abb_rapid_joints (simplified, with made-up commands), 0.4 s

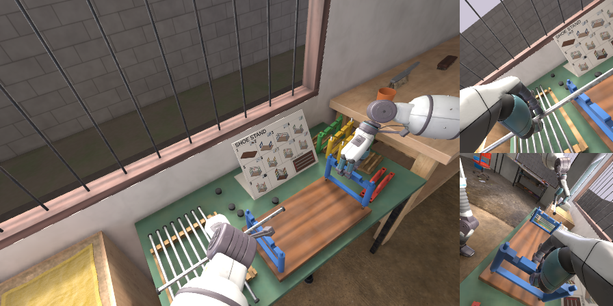R joints 50 54 -47 105 93 -69 -56, 568 -209 172, 0 3 -100, 0 100 3, 12, tips 21 40 153, 33 73 154, 8 73 155. L joints 41 76 -47 127 37 -59 58, 565 355 221, 4 0 -100, -100 0 -4, 8, tips 22 -42 153, 34 -71 154, 9 -71 154. Torso joints 542. Base. Camera 211 444 918, 68 -30 -67, -51 -85 -13
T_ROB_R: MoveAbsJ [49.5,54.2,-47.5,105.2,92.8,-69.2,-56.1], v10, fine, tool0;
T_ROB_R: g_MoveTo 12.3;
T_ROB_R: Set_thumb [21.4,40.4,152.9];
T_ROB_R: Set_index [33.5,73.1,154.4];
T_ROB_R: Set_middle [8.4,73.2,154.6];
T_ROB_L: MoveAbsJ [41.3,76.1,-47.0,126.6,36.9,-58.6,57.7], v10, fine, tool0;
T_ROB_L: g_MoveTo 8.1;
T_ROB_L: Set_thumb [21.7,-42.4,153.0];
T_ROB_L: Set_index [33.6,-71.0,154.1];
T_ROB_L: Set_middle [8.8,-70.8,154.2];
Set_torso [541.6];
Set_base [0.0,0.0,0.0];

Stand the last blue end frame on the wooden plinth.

T_ROB_R: MoveAbsJ [49.0,54.3,-47.3,105.1,92.7,-68.5,-56.7], v10, fine, tool0;
T_ROB_R: g_MoveTo 0.0;
T_ROB_R: Set_thumb [22.4,50.8,150.3];
T_ROB_R: Set_index [32.6,67.9,152.7];
T_ROB_R: Set_middle [8.1,67.6,152.4];
T_ROB_L: MoveAbsJ [41.4,76.1,-46.9,126.7,37.0,-58.8,57.6], v10, fine, tool0;
T_ROB_L: g_MoveTo 0.0;
T_ROB_L: Set_thumb [22.5,-53.8,149.7];
T_ROB_L: Set_index [32.7,-65.9,152.4];
T_ROB_L: Set_middle [9.0,-66.1,151.9];
Set_base [0.0,0.1,0.0];
